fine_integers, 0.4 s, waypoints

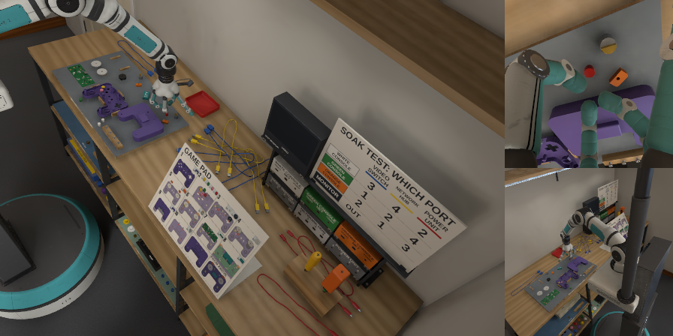R 688 -126 869, 0 0 -100, -97 -22 0, 20, tips 0 -17 133, 109 -35 133, 10 15 133, -10 15 133, -113 -37 129. Base. Camera 40 -1109 1983, 51 37 -78, 73 -66 17
68816,-12558,86892,24570,-19564,-45,1969,0,-1744,13297,10856,-3512,13312,1046,1465,13268,-1040,1482,13317,-11320,-3688,12881,0,0,0

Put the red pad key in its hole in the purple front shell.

68764,-12553,82885,24571,-19565,-48,1982,0,-1753,13296,11238,-3630,12926,1047,1479,13264,-1040,1497,13312,-11316,-3631,12888,5,-2,0
